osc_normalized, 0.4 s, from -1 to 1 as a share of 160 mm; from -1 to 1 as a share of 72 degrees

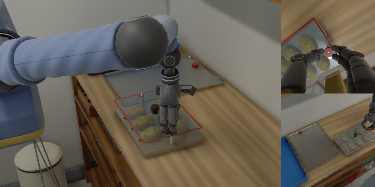R 579 -329 90, 1 0 -100, -58 -82 0, 21, tips 0 -22 176, 15 19 177, -15 23 178. Base. Camera 68 -1606 958, 27 84 -47, 94 -33 -6

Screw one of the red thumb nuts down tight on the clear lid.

[0.002, -0.013, -0.001, 0.004, 0.002, -0.581, 0.92, 0.000, 0.000, 0.000, 0.000, 0.000, 0.000, 0.000, 0.000, 0.000, 0.000, 0.000, 0.000]
